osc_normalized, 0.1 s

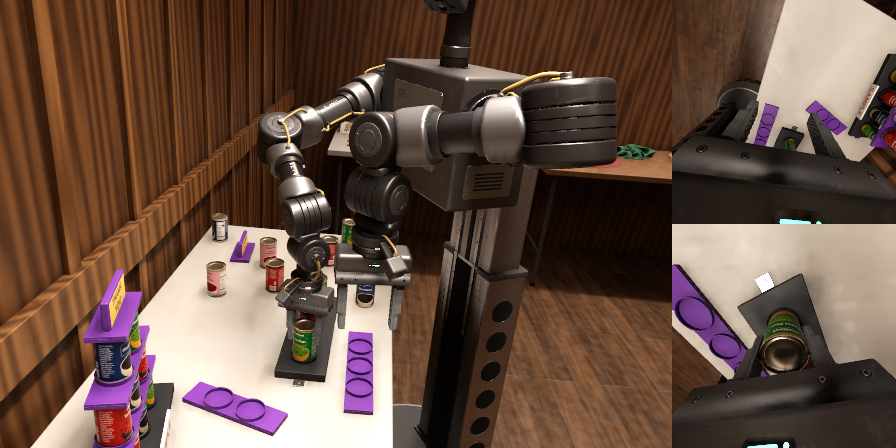R 399 97 74, 0 0 -100, 79 -61 0, 51. L 400 400 297, 0 0 -100, 95 -30 0, 69. Base. Camera 725 1064 750, -34 -86 -37, -94 35 6

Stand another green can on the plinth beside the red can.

[0.000, 0.000, -0.003, 0.000, 0.000, 0.000, -0.26, -0.018, -0.039, -0.038, 0.000, 0.000, 0.000, -0.49, 0.000, 0.000, 0.000]
